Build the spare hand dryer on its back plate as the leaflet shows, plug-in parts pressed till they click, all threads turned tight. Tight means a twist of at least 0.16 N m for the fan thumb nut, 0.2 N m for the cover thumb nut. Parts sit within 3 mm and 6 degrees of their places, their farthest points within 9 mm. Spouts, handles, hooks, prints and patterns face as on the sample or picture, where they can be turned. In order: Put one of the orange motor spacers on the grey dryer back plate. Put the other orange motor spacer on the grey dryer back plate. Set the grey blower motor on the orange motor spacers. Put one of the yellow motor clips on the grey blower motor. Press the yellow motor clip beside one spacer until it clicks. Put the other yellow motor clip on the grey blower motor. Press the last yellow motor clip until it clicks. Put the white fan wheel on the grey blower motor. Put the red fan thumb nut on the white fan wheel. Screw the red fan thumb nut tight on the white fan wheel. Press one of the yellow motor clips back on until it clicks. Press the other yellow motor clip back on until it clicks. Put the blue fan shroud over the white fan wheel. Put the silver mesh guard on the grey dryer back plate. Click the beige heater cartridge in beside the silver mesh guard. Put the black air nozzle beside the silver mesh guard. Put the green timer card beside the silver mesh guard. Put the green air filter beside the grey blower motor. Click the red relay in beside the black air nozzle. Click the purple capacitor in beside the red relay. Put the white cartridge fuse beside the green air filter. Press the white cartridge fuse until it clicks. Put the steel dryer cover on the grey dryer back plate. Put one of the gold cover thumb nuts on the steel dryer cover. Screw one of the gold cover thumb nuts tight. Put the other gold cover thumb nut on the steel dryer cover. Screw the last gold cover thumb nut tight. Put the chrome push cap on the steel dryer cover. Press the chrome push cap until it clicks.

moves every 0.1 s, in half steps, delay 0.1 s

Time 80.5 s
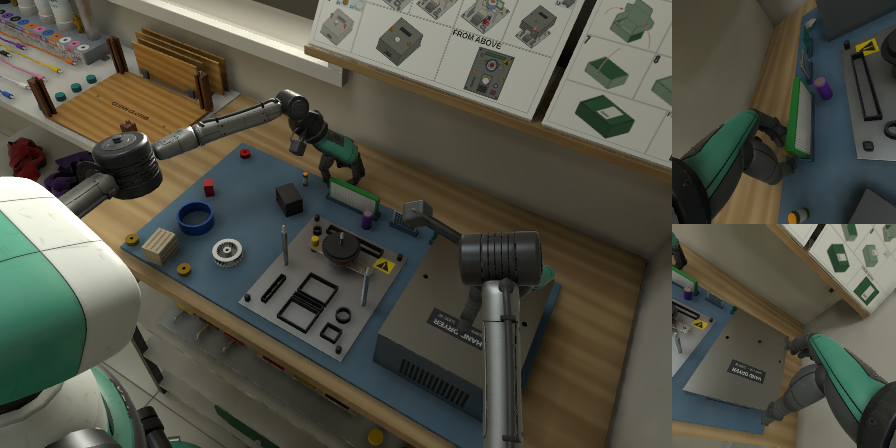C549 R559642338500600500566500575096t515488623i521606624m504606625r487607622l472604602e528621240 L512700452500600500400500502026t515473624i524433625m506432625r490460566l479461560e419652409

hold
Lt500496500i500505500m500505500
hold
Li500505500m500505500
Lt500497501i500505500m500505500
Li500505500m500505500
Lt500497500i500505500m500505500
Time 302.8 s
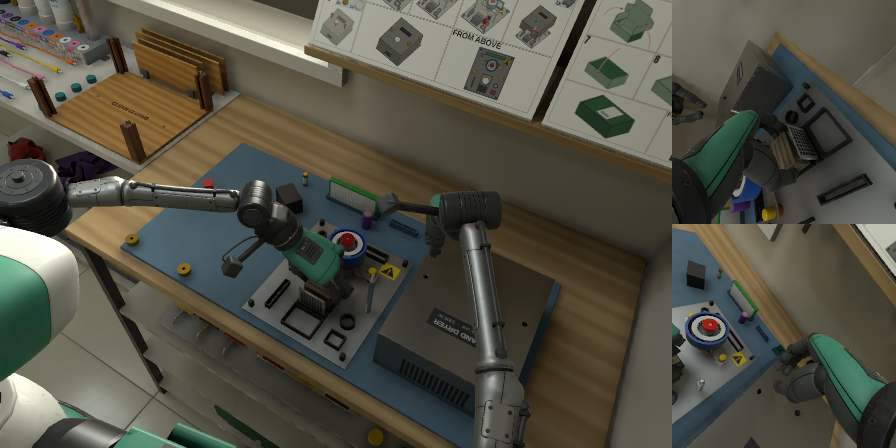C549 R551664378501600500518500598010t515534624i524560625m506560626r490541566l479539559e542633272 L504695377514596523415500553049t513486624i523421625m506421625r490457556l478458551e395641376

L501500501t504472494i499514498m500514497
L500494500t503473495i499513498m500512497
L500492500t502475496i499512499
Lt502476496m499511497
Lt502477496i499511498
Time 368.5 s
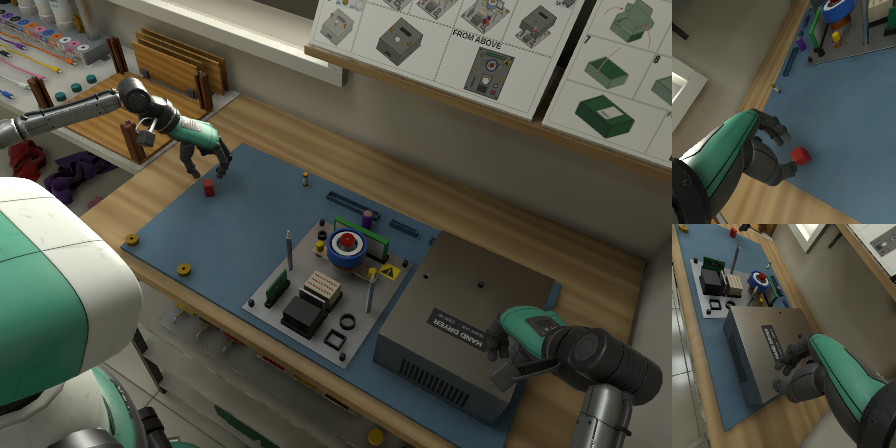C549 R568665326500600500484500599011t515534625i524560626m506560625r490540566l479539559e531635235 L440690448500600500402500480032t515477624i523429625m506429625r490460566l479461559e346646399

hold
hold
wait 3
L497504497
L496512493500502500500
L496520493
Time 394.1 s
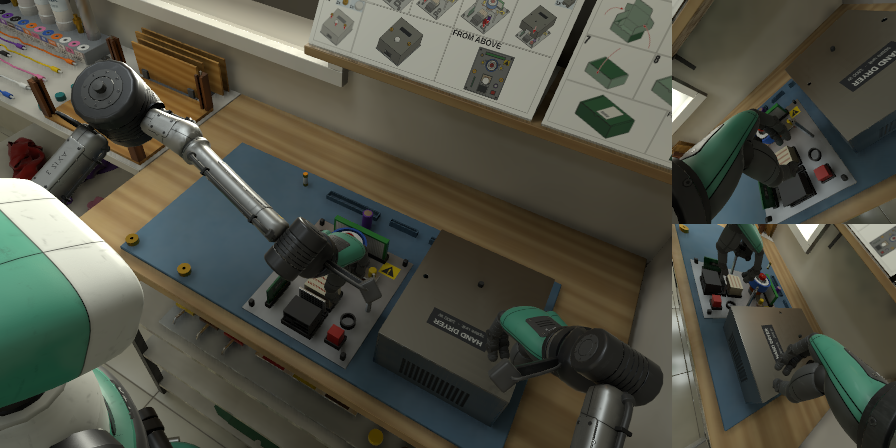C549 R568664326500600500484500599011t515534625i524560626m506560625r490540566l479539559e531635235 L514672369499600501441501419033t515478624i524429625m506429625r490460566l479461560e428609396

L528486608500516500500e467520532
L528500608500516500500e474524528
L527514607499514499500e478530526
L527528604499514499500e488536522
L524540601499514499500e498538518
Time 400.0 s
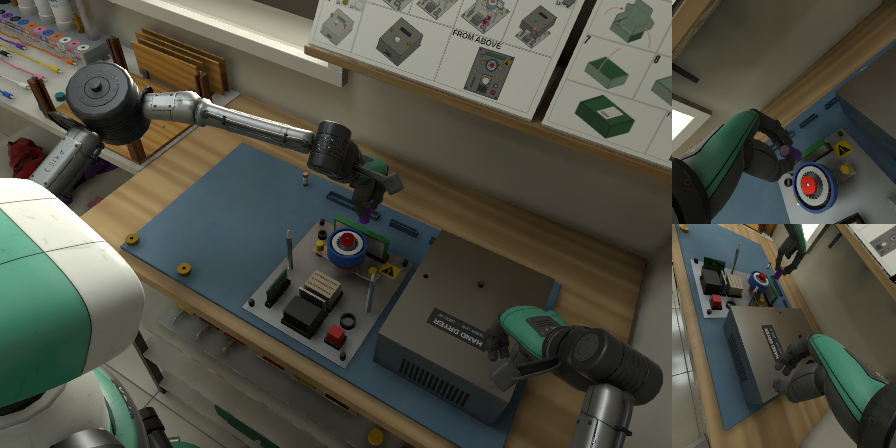C549 R568664326500600500484500599011t515534625i524560626m506560625r490540566l479539559e531636235 L522668401500600500447500415014t515469624i524439625m507439625r490458556l478458551e427613398

L483514409500462500500
L481528410500464503500
L483540412500464503500
L484548413500464503500
L485548420500466500500
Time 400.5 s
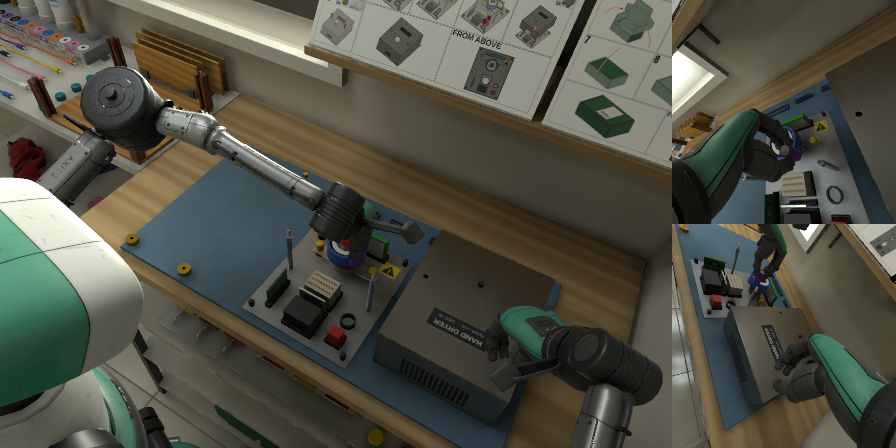C549 R568665326500600500484500599011t515534625i524560626m506560625r490540566l479539559e531635235 L518674377500600500479500402014t515469624i524439625m507439625r490458556l478458551e438612389

L486546430500472500500e543514462
L491544453500482500500e532514473
L494544476499490501500e520518486
L497538491
L499530499
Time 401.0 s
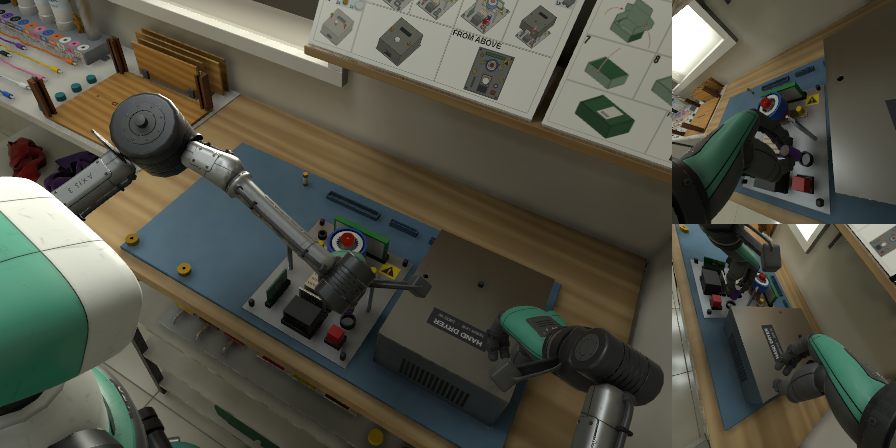C549 R568665325500600500484500599011t515534625i524560626m506560625r490540566l479539559e531636235 L516687364500600500497500400014t515469624i524439625m507439625r490458556l478458551e446616383

L501512501500500500500
hold
hold
hold
L500500500
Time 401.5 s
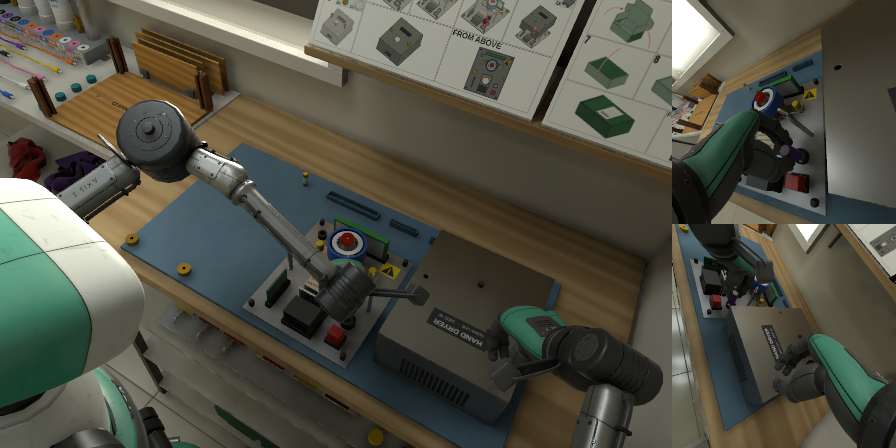C549 R568664326500600500484500599011t515534625i524560626m506560625r490540566l479539559e531636235 L516689364500600500497500400014t515469624i524439625m507439625r490458556l478458551e446617383

hold
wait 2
L500502497501500499500
L502504496504500496500
L504506496504500496500
L503504497504500496500
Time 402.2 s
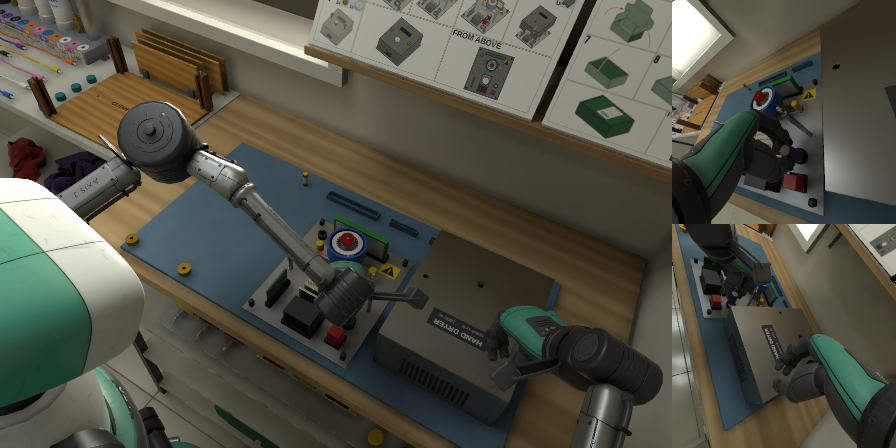C549 R568665326500600500484500599011t515534625i524560626m506560625r490540566l479539559e531636235 L516690364501600502497502400014t515469624i524439625m507439625r490458556l478458551e447617382

L500504500
L499504501
L497506503
L499506501
L500506500
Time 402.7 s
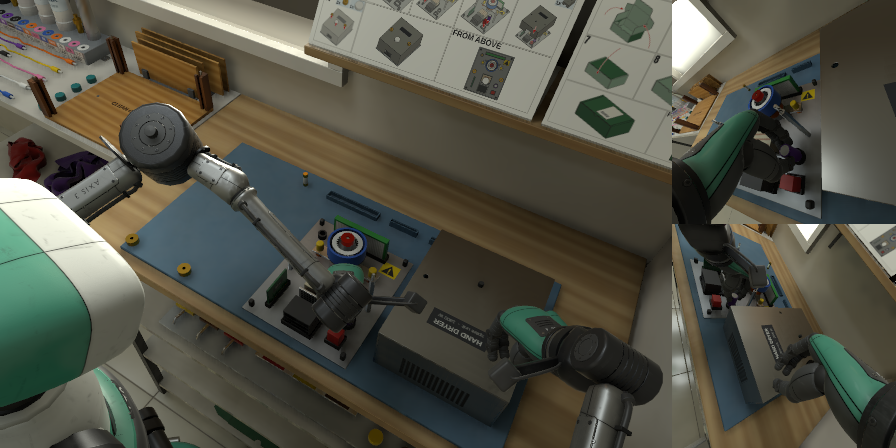C549 R568664326500600500484500599011t515534625i524560626m506560625r490540566l479539559e531636235 L516692364503600503497503400014t515469624i524439625m507439625r490458556l478458551e447618382

L500506500
hold
hold
L499506499t502483495i499509497m499508497r500499500
L499508499t502482494m499509497
L500510500
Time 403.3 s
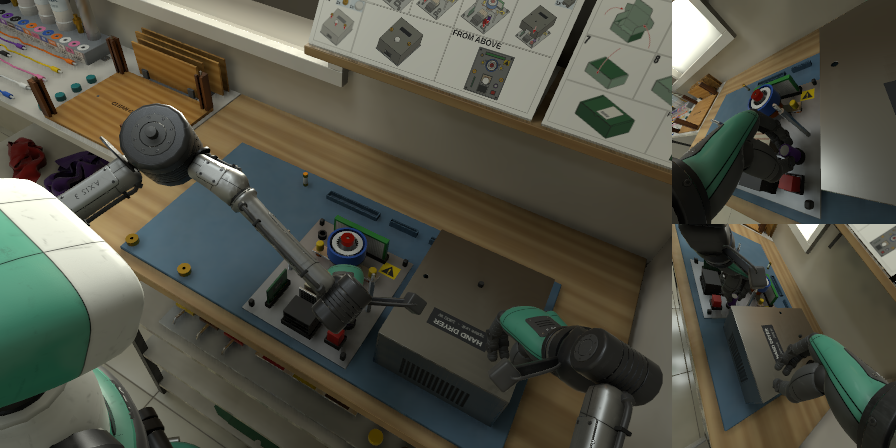C549 R568664326500600500484500599011t515534625i524560626m506560625r490540566l479539559e531636235 L516692364503600503497503400013t515468624i524440625m506440625r490457556l478458551e448618382

L500510500t502482494
hold
hold
L500510500t502478492i498511496m500510496
L500514500t503473489i497514495m500513494
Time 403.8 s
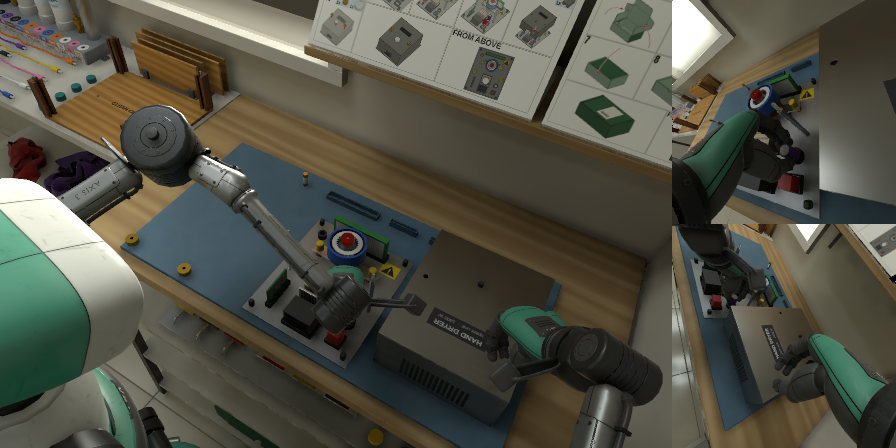C549 R568664325500600500484500599011t515534625i524560626m506560625r490540566l479539559e531636235 L516693364503600503497503400013t515468624i524440625m506440625r490457556l478458551e448619382

L499518501t503472488
L499520501m499514494
Li497515494
L500518500
hold
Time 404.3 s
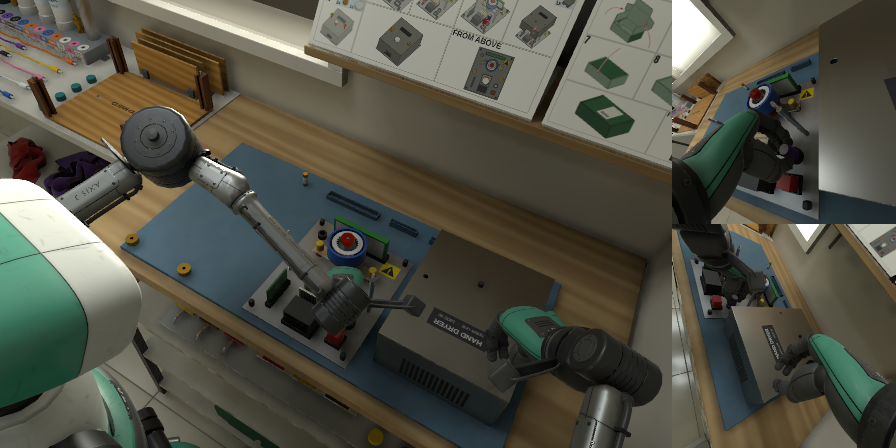C549 R568664325500600500484500599011t515534625i524560626m506560625r490540566l479539559e531636235 L517693364503600503497503400012t514467623i524440625m505440625r490457556l478458551e448619382

hold
L499520499t504472489
L497524497
hold
Lm500514493
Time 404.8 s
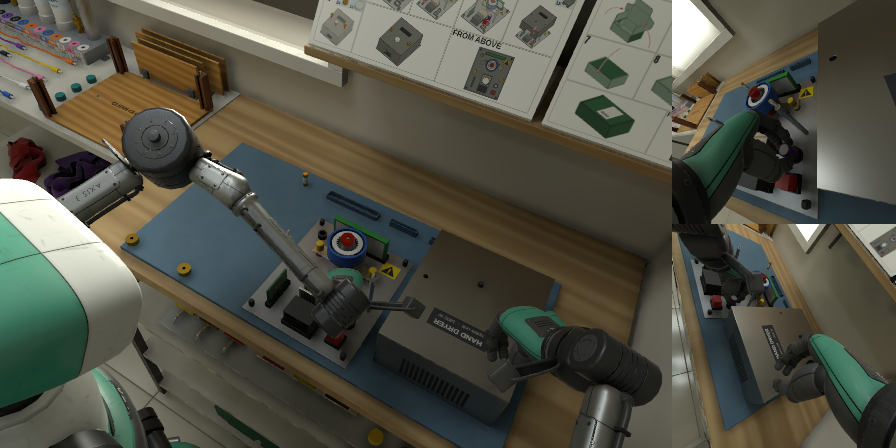C549 R568664325500600500484500599011t515534625i524560626m506560625r490540566l479539559e531636235 L516694364503600503497504400012t514467623i524440625m505440625r490457556l478458551e448620382

hold
hold
L499520499
L497524500
L497528500
L497532500
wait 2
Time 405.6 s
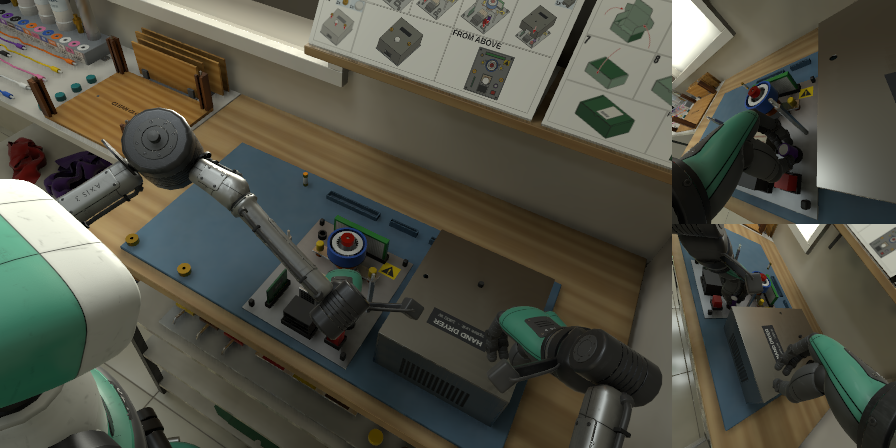C549 R568664325500600500484500599011t515534625i524560626m506560625r490540566l479539559e531636235 L516695364504600504497504400012t515467623i524440625m506439624r490457556l478458551e448620382

L497532500
L497534500
hold
hold
hold
L497534500
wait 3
L497536500
hold
hold
L499528501t504474490i497513496m500514495e506504494
L500522500t503477491i497512496m500512495
L500514500t503479493i497511497m500511496
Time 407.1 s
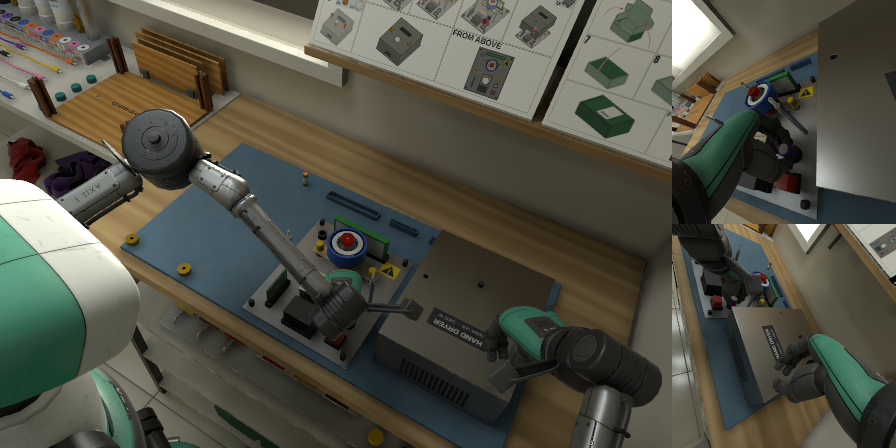C549 R568664325500600500484500599011t515534625i524560626m506560625r490540566l479539559e531635235 L516695364504600504497504400012t515467623i524439625m506439625r490457556l478458551e448619382

L500504500t502480493
L500498500t502481494i498511497m500510496
L500494500t502482494i498510496
L500494500m500509496
Li498509497
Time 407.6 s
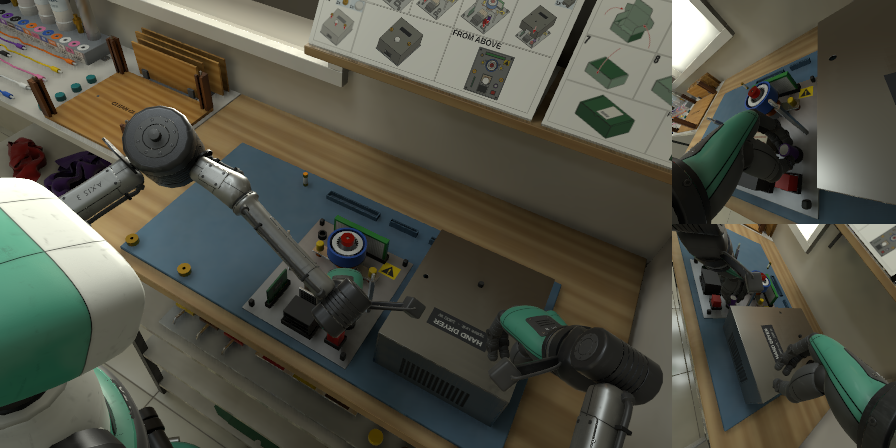C549 R568664326500600500484500599011t515534625i524560626m506560625r490540566l479539559e531636235 L516694364502600503497503400013t515468624i524439625m506439625r490457556l478458551e448619382

Lt502482494
hold
Lt502487496i499507498m500507497
Lt500495499i500502499m500502499
Lt500501500i500499500m500499500
Lt500501500i500499500m500499500
Lt500502500i499498500m500498500
Lt500502500i500498500m500498500
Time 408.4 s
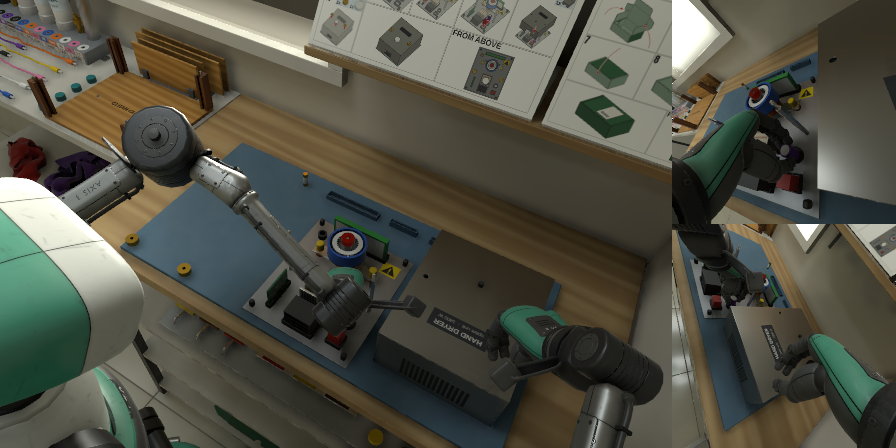C549 R568664326500600500484500599011t515534625i524560626m506560625r490540566l479539559e531635235 L516694364503600503497503400018t515470624i524437626m506437626r490457556l478458551e448619382

Lt500505500i500494500m500494500r500501501l500501501
Lr500501502l500500503
Lr500502506l500501504
Lr500501504l501502506
Lr500502504
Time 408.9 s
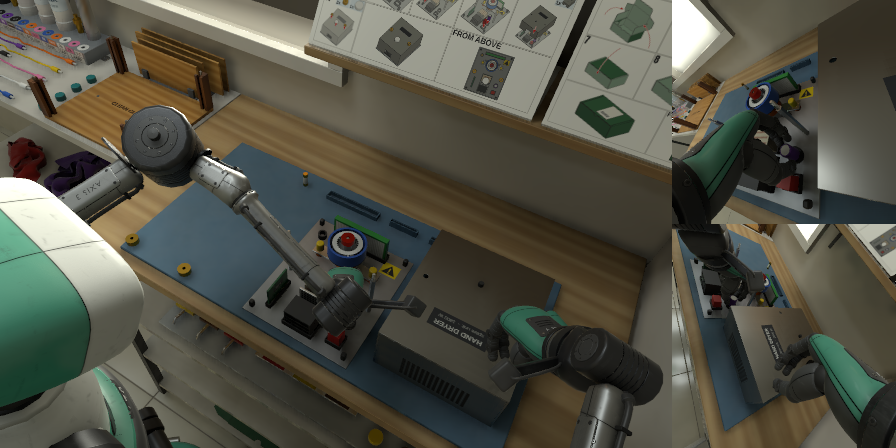C549 R568664326500600500484500599011t515534625i524560626m506560625r490540566l479539559e531635235 L516694364503600503497503400028t514475624i524431626m506431626r490459561l478459555e448619382

Lr500502503l500501502
Lr500501503l500500502
hold
Lr500500502
L500498500r500500502
L500488500l500501501
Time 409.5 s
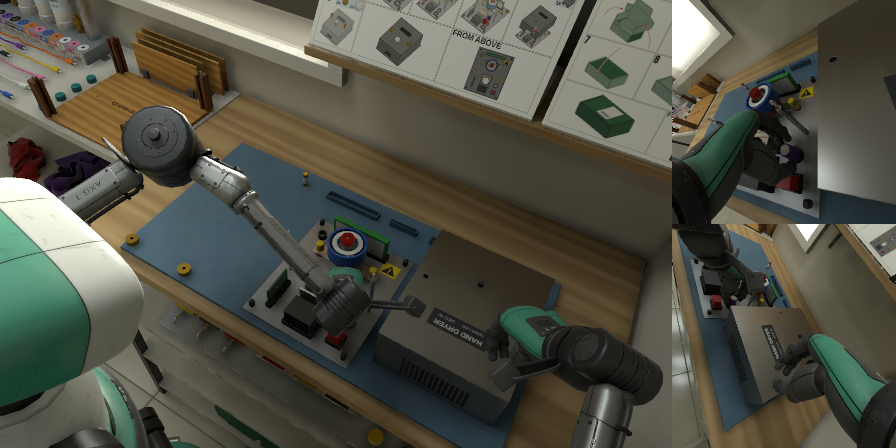C549 R568664326500600500484500599011t515534625i524560626m506560625r490540566l479539559e531635235 L516694364503600503497503400029t514475624i524431626m506431626r490461565l478460559e448619382

L499472501r500499501
L497448506
L494432517500504500500t501498501i500503500m500503500
L487436548500510500500t501497500i499503499m500502499e457466530
L481452579499518501500t501491498i499506498m500505498r500500498l501499498e441468545
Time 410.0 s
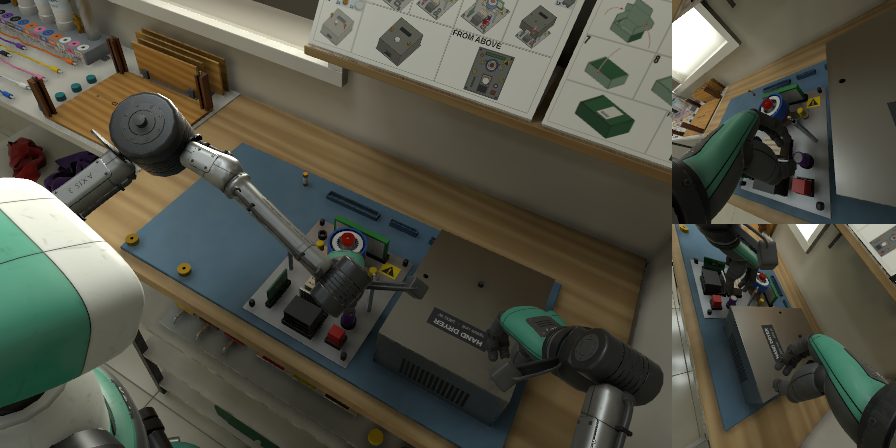C549 R568664325500600500484500599011t515534625i524560626m506560625r490540566l479539559e531636235 L515681368503600503494503400025t515474625i524433626m506433626r490460566l478461560e442613385

L476464597499520501500t500498500i500501500m500501500r499500500l501500500
L475468601499522501500
L473476600499522501500r500500501
L475480601500522500500
L476486603500522500500t500501500e428506541
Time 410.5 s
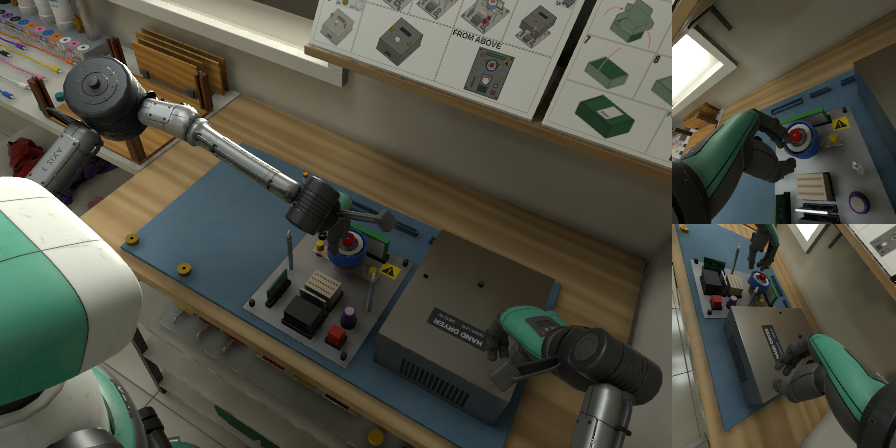C549 R568665326500600500484500599011t515534625i524560626m506560625r490540566l479539559e531635235 L509674391502600501476502403022t515472625i524434626m506434625r490460566l479461560e427610397

L476490603500522500500e428508535
L475498604500522500500e434516532
L475506604500522500500e436524531
L475516601500522500500e443528527
L475524598500522500500e447530523
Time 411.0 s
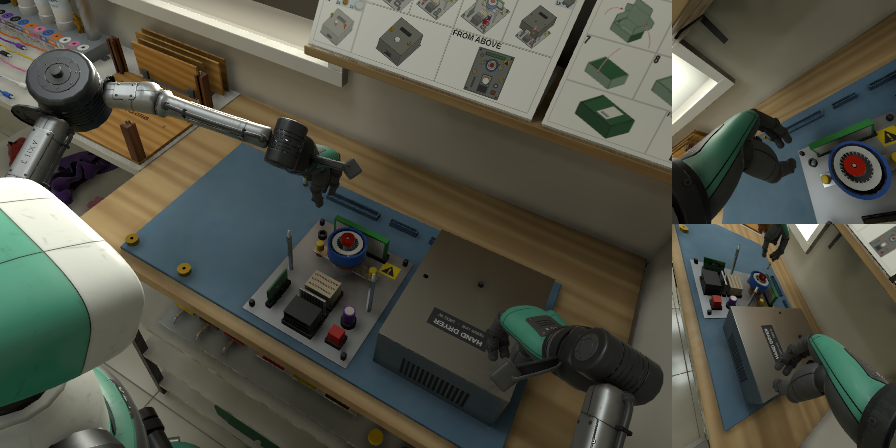C549 R568664326500600500484500599011t515534625i524560626m506560625r490540566l479539559e531635235 L503673418502600501457501410023t515472625i524434626m506434625r490460566l479461560e409614407

L476528600500522500500
L476534597501522501500
L476536597501520501500
L478536593500520500500
L479534583500518500500e486524508
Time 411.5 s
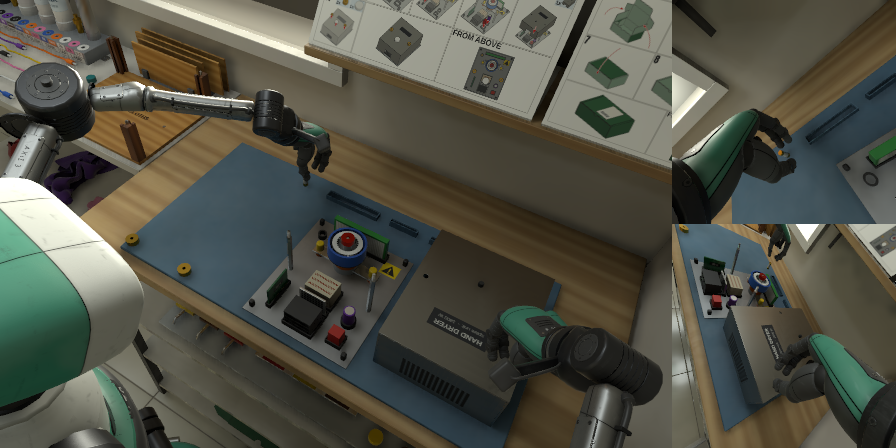C549 R568664326500600500484500599011t515534625i524560626m506560625r490540566l479539559e531636235 L497682444500600500441500419023t515472625i524434626m506434625r490460566l479461560e398623412

L484532565500514500500e496516504
L491528537
L497526511
L500516500
hold
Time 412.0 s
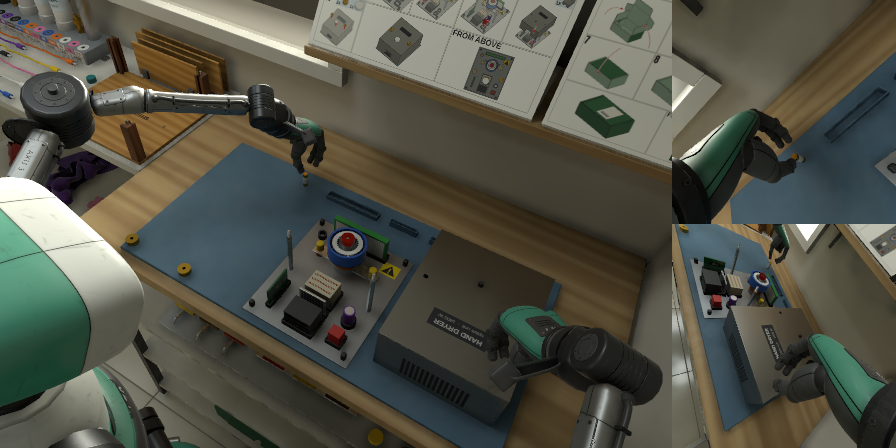C549 R568665326500600500484500599011t515534625i524560626m506560625r490540566l479539559e531636235 L494690455500600500434500425023t515472625i524434626m506434625r490460566l479461560e397628413

hold
L500498500500502500500
hold
hold
hold
L497504497
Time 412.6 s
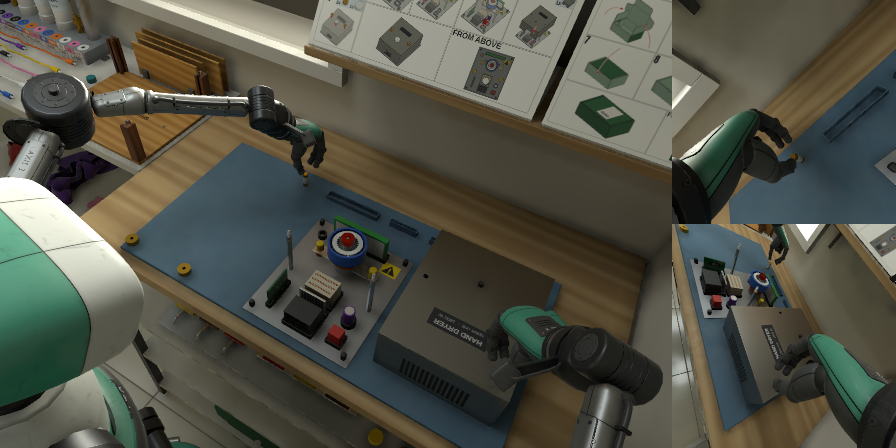C549 R568664326500600500484500599011t515534625i524560626m506560625r490540566l479539559e531635235 L494690456500600500434500425023t515472625i524434626m506434625r490460566l479461560e397628413

L493512496
L493520496
L494522497
L496520498
L499516499
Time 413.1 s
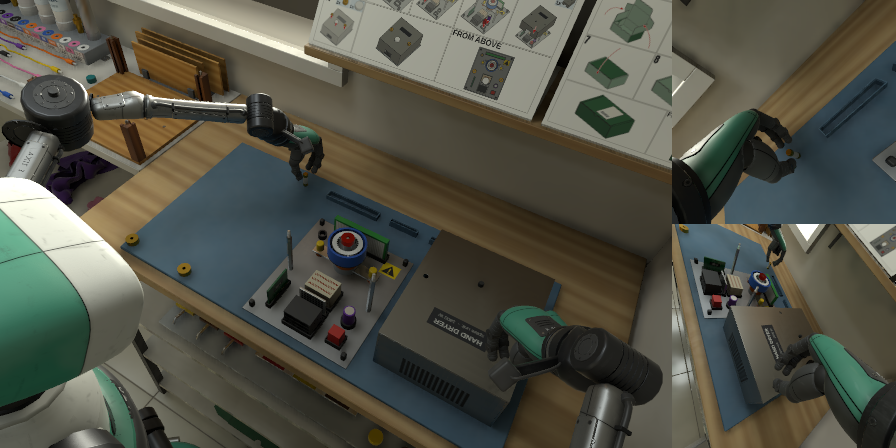C549 R568664326500600500484500599011t515534625i524560626m506560625r490540566l479539559e531635235 L493694455500600500434500425023t515472625i524434626m506434625r490460566l479461560e396629413

L500510500
hold
hold
Lt500497500i500503500m500503500
Lt500494500i500506500m500505500
Lm500505500
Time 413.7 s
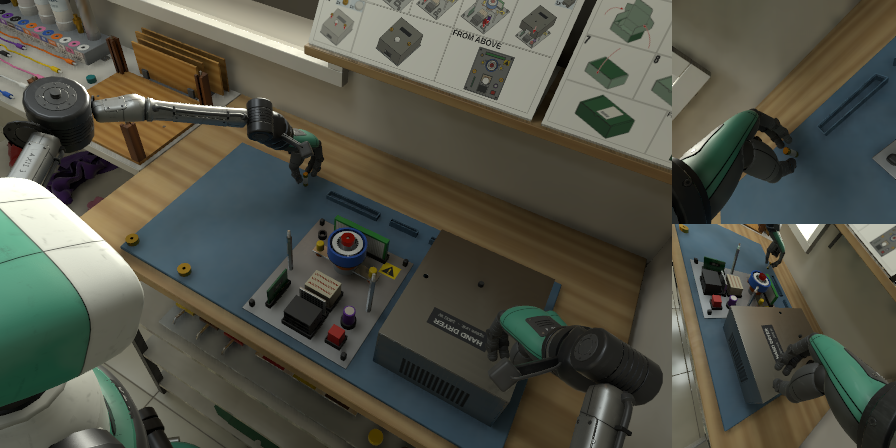C549 R568664326500600500484500599011t515534625i524560626m506560625r490540566l479539559e531635235 L493696455500600500434500425018t515470625i524437626m506436626r490460566l479461560e396630414

Lt500495500i500506500m500506500
Lt500495500i500506500m500505500
Lt500495500i500506500m500506500
Lt500495500i500506500m500506500
Lt500500499i500502500m500506500
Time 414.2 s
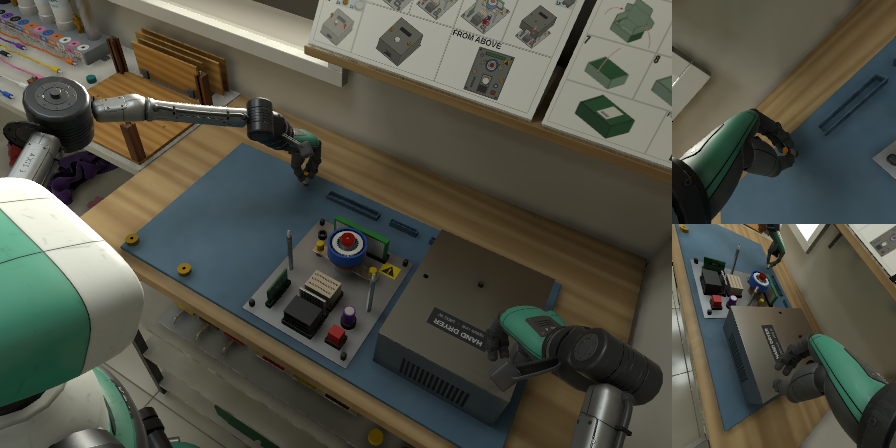C549 R568664326500600500484500599011t515534625i524560626m506560625r490540566l479539559e531635235 L493696455500600500434500425005t515464625i524444626m506444626r490460566l479461560e396630414

Lt500495499i499503499m500502499
Lt501490497i499504498m500502498r500500498l500500498
Lt501488496i499504498r500500497
Lt501490497m500503498l501500497
Li498505498r500500497
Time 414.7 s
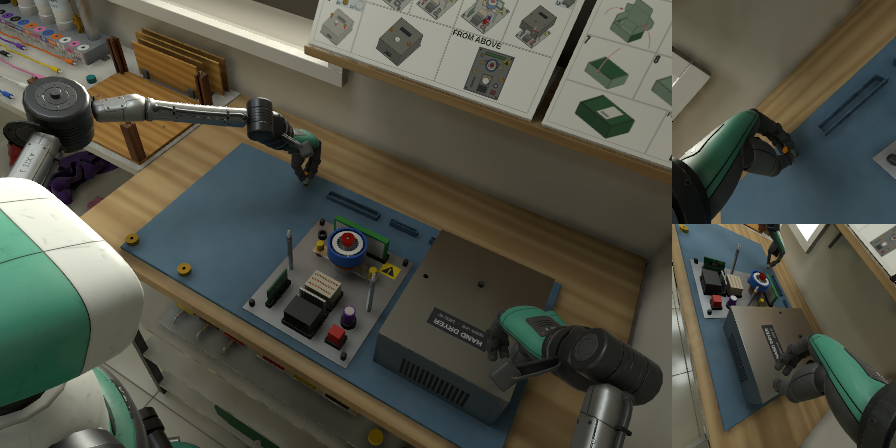C549 R568664326500600500484500599011t515534625i524560626m506560625r490540566l479539559e531635235 L493696455500600500434500425003t515462624i524444626m506444626r490460564l479461558e396630414

Li498506498m500505498r500500497l501499497
hold
L500496500m500505497r500500497l500500498
L500486500t501491497r500500497l500500498
L500474494501498499500t501490497l500500498
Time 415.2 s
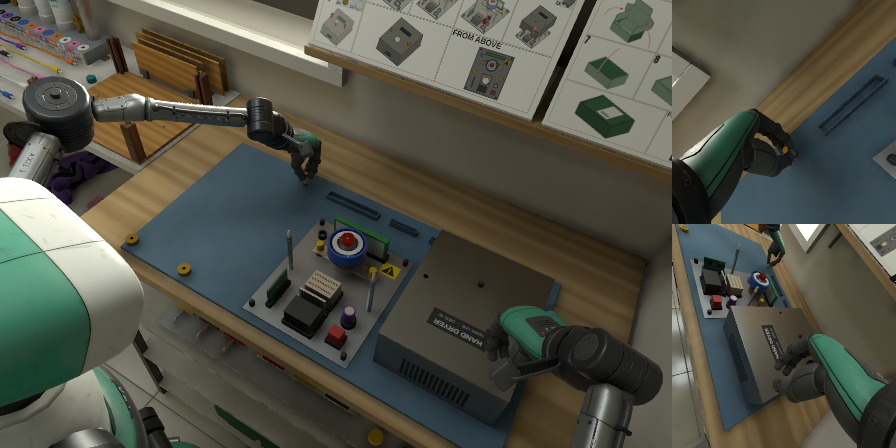C549 R568665326500600500484500599011t515534625i524560626m506560625r490540566l479539559e531635235 L493695455500600500434500425003t515463624i524445626m507445625r491460560l479461554e396630414

L506468469501492499500m499504498r500499498l500499498
L516468438500484500500i499506498l500499498e509472495
L524476411499478501500m499505498r499499498
L527486397501474501500t502489496i499507497r499499499l500499499
L530492392501472501500
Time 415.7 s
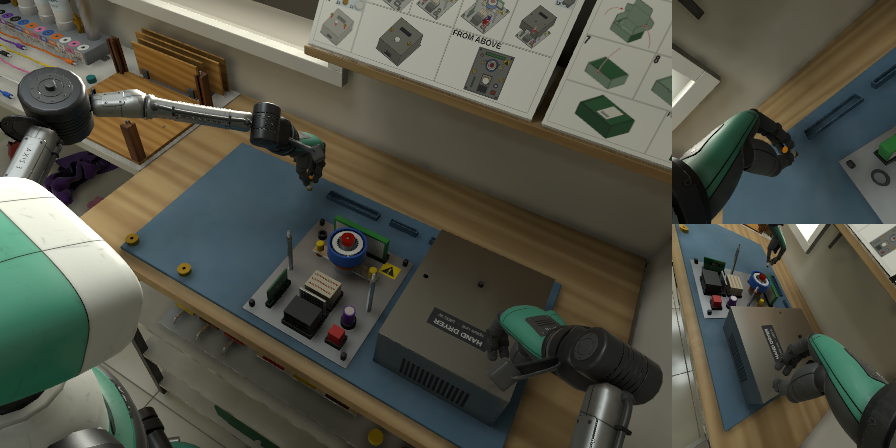C549 R568664326500600500484500599011t515534625i524560626m506560625r490540566l479539559e531635235 L497689438500600500446501416002t515462624i524445626m506445625r490459557l479459551e399624412

L530492395500472500500r500498499l500499499e558474483
L527494403499474501500
L521498417499480501500
L513510447499488501500
L505520479
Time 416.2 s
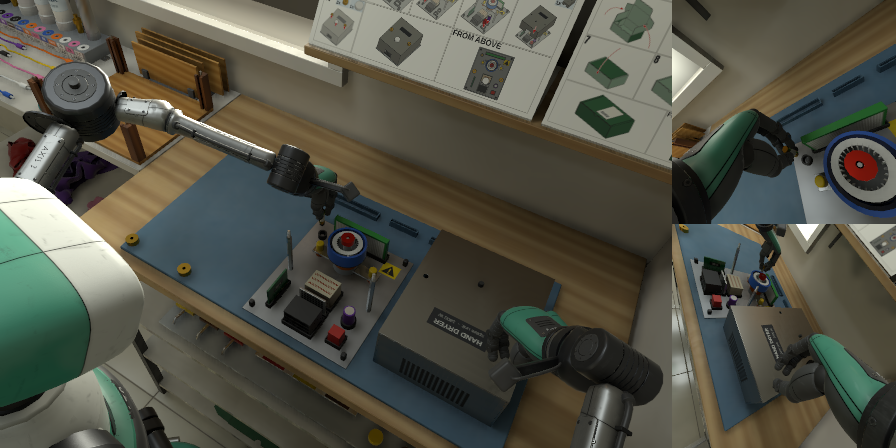C549 R568665325500600500484500599011t515534625i524560626m506560625r490540566l479539559e531635235 L503688416500600501463501407001t515462624i525445625m506446625r490457556l478458551e412620408

L500516497499498499500
hold
L499500501500500500500
hold
L500500500
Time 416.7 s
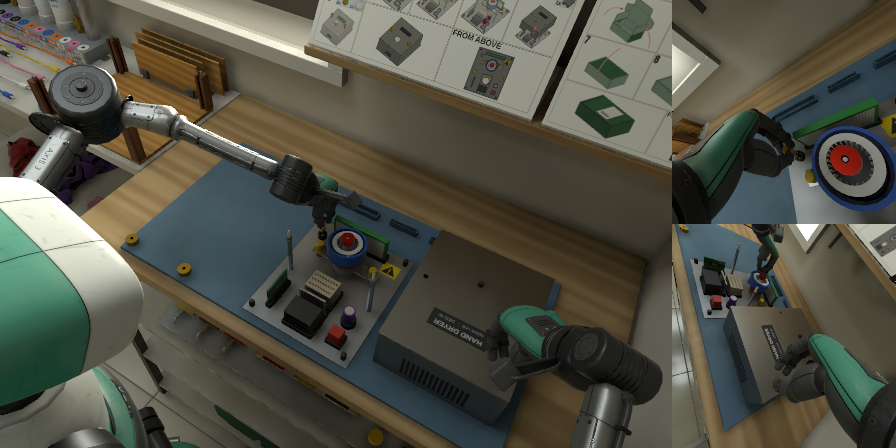C549 R568664326500600500484500599011t515534625i524560626m506560625r490540566l479539559e531635235 L503690415500600500464500407001t515462624i525445625m506446625r490457556l478458551e412621408

hold
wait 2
L500500497503500500500
L502502493507500502500
L502504493508500503500
L503504494507500504500i497508497
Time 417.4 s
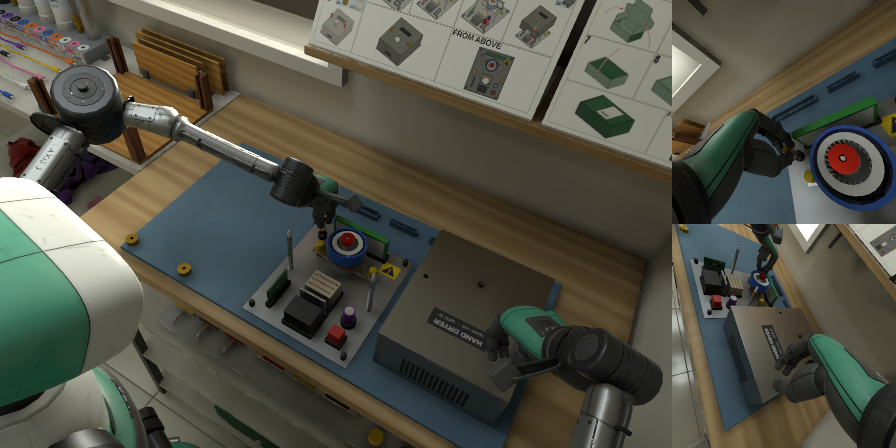C549 R568664326500600500484500599011t515534625i524560626m506560625r490540566l479539559e531635235 L504691415500600503464503407001t515462624i525445625m506446625r490457556l478458551e414621408

L500506497
L499506501
L497506503
L498504504
L500504500
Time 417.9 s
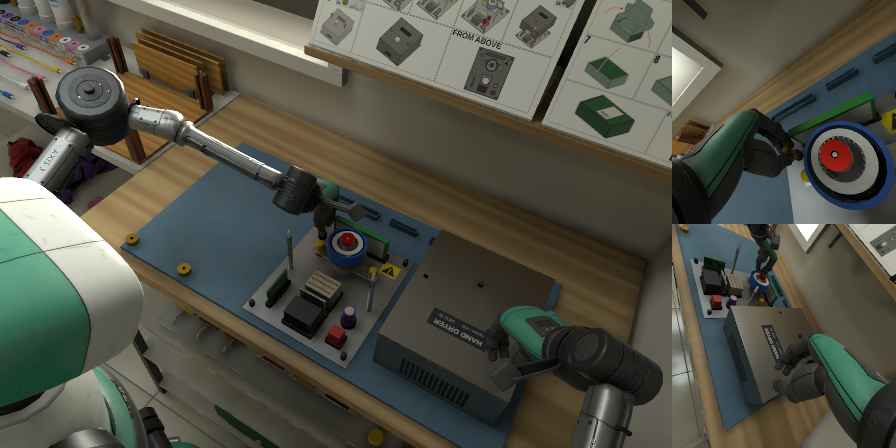C549 R568664326500600500484500599011t515534625i524560626m506560625r490540566l479539559e531635235 L504692415498600506464504407002t515462624i524445625m506446625r490457556l478458551e415621408

L500504500
hold
L500502500
hold
hold
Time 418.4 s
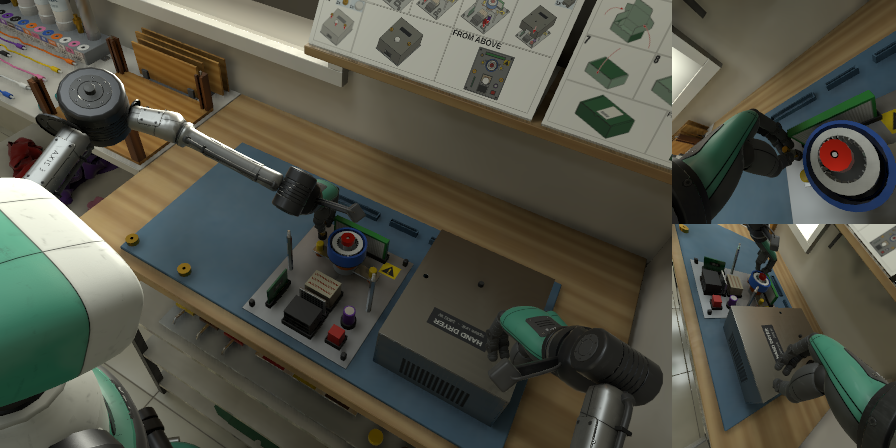C549 R568664326500600500484500599011t515534625i524560626m506560625r490540566l479539559e531635235 L504693415498600506464504407002t515462624i524445625m506446625r490457556l478458551e415621407

Lt501495499i499504499m500502500
Lt500499500i500501500m500500501
Lt500501500i500499500m500499500
Lt500501500i500498500m500498500
Lt500502499i500498499m500497499
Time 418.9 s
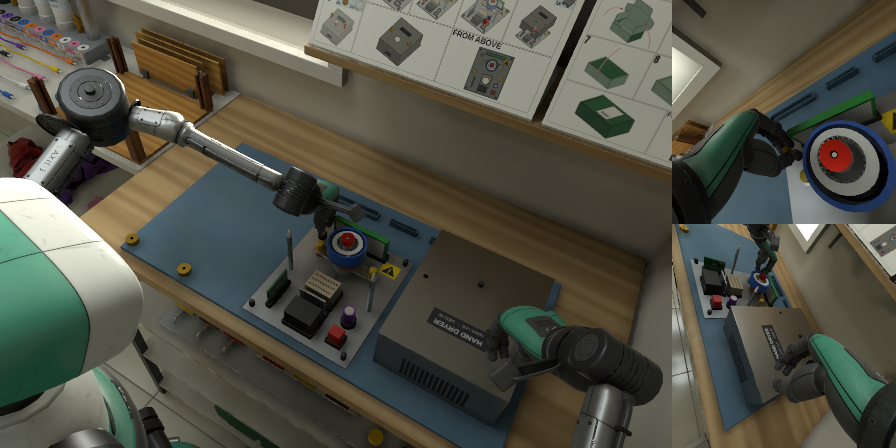C549 R568664326500600500484500599011t515534625i524560626m506560625r490540566l479539559e531635235 L504693415498600506464504407004t515464624i524443626m506445625r490457556l478458551e415621408

Lt500503500i500497500m500496500
Lt500507500i500493500m500491500r500500503l500501503
Lt500505500r500501504
Lt500503500m500495500r500503505l501502506
Li499499499r500502506l500501503
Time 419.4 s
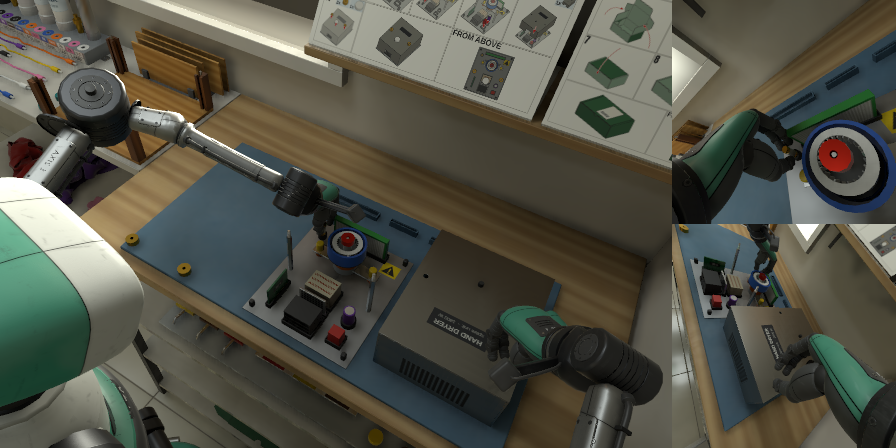C549 R568664326500600500484500599011t515534625i524560626m506560625r490540566l479539559e531635235 L504693415498600506464504407018t515470624i524436626m506436625r490458559l478459553e415622408

Lm501500500r500500504
Li500501500r500499503l500500502
Lr500500502
hold
Ll500500502
L499486499497500497500t500506500i500494500m500494500r500500501e492492500
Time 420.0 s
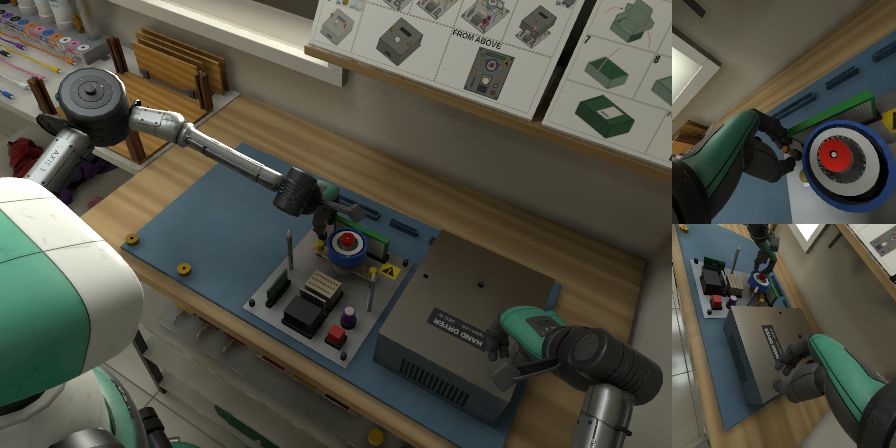C549 R568664326500600500484500599011t515534625i524560626m506560625r490540566l479539559e531635235 L504693415498600506464504407018t515470624i524437625m507436625r490460565l478460558e415622408

L497460500492500497500t500508500i500492500m500493500e482484501
L500454508490500495500l501500501e479482501
L505472520e490494501
L509494527
L512502530
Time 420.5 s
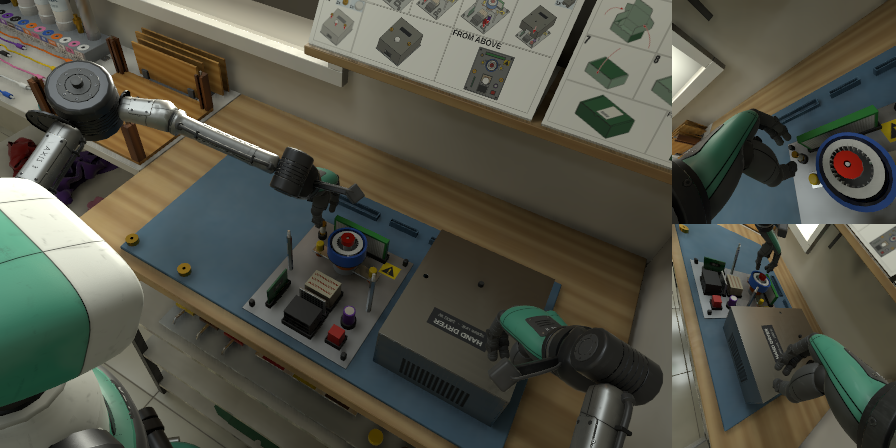C549 R568664325500600500484500599011t515534625i524560626m506560625r490540566l479539559e531636235 L504686417500600501464501407033t515477624i524429625m507429625r490459566l479460560e413619408

L511502523
L504502510
L499504501
L499506499
L500510500
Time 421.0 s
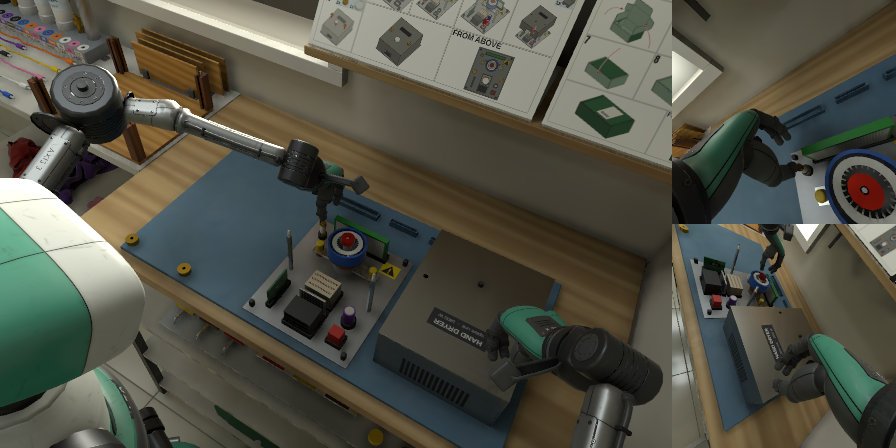C549 R568664326500600500484500599011t515534625i524560626m506560625r490540566l479539559e531636235 L506687421500600500464501407034t515478624i524429626m507429625r490459566l479460560e413621408

L500510500
L500508500
hold
hold
L499506501
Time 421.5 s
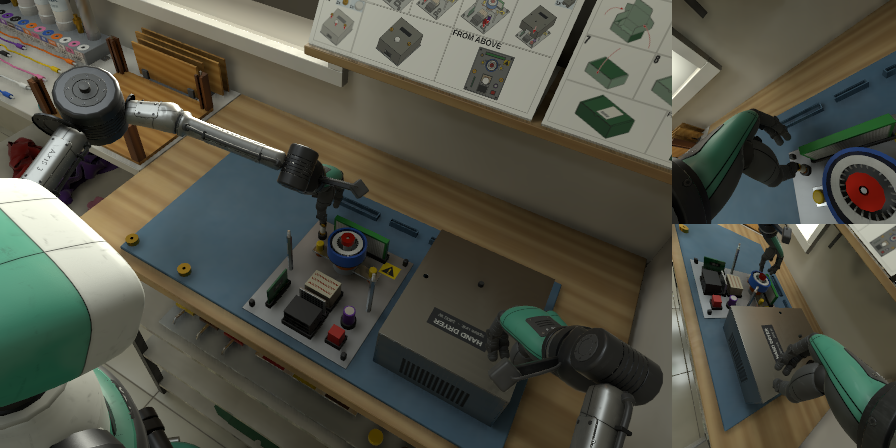C549 R568664326500600500484500599011t515534625i524560626m506560625r490540566l479539559e531636235 L506689421500600501464501407034t515478624i524429626m507429625r490459566l479460560e414621408

L499512501
L499514501t501500501
L500516503
hold
hold
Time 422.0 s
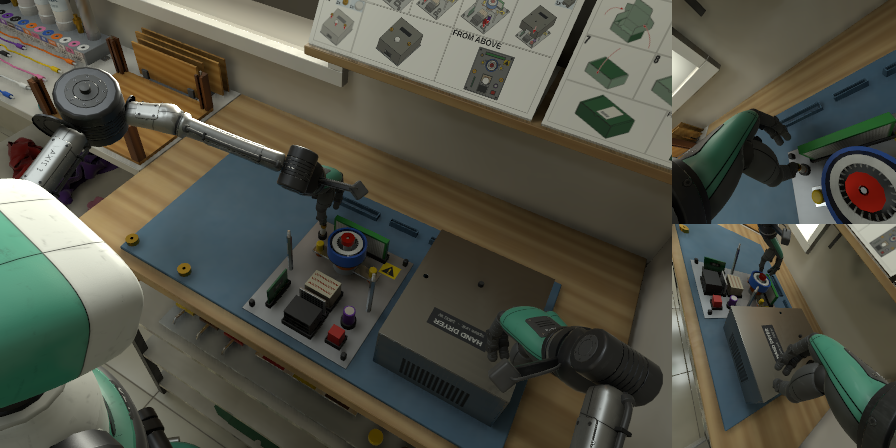C549 R568664325500600500484500599011t515534625i524560626m506560625r490540566l479539559e531636235 L506690421501600500464501407035t515479625i524429626m507429625r490459566l479460560e414622408

Lt501498500
hold
Lt501497500
L497516503
L498518504
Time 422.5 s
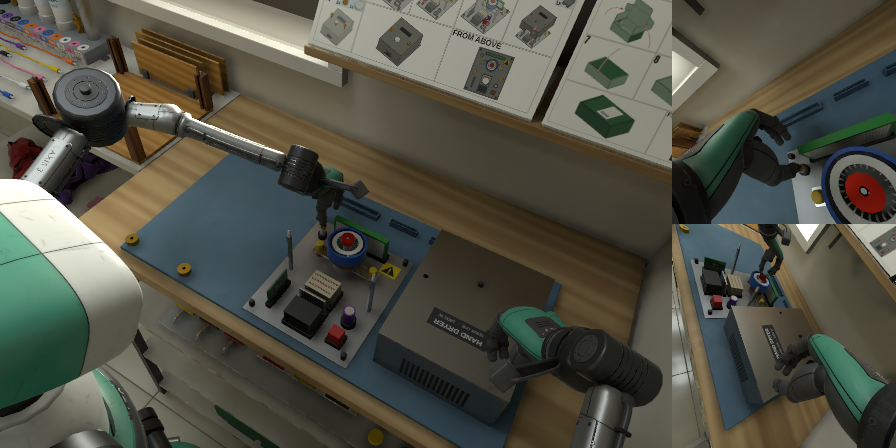C549 R568664325500600500484500599011t515534625i524560626m506560625r490540566l479539559e531636235 L506690421501600500464500407035t515479625i524429626m507429625r490459566l479460560e414622408

L497522506
L497520506t501497499
hold
hold
hold
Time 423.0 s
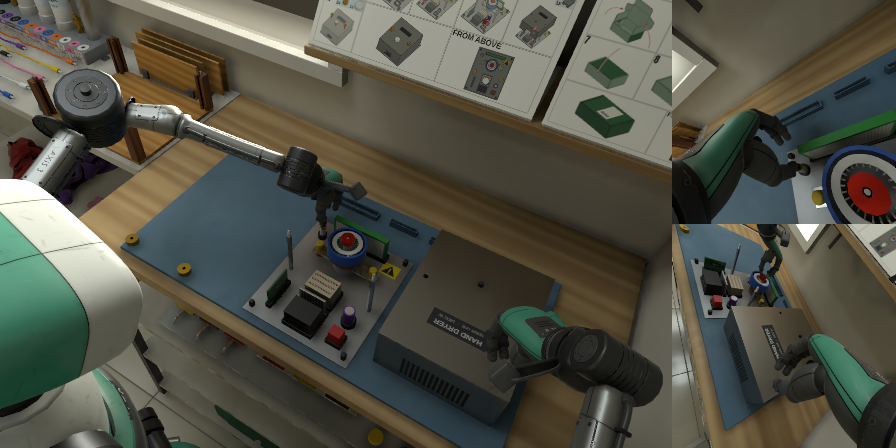C549 R568664325500600500484500599011t515534625i524560626m506560625r490540566l479539559e531636235 L506691421501600500464500407033t516477624i524429626m507429625r490459566l479460560e414623409

hold
L500504503t499499501
L500494503
L500486503e497490497
L499478501t499500500e499484496
L499482499t500501500
